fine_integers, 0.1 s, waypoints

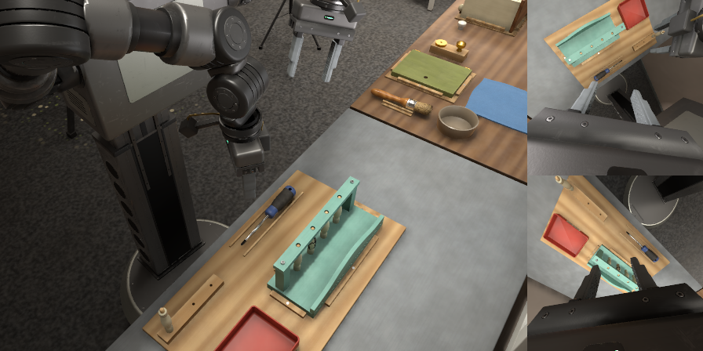R 430 -68 298, 0 0 -100, -87 49 0, 54. L 397 138 411, 5 -37 -93, -59 -76 27, 60. Base. Camera 860 -433 925, -49 47 -74, 71 71 -2
43037,-6838,29846,15804,-27129,2,5399,39714,13798,41149,26509,-8615,2304,5975,0,0,0

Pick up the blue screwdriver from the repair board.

40012,-363,24937,19649,-24482,-84,5399,40165,15853,39122,26480,1316,544,5975,17,0,3
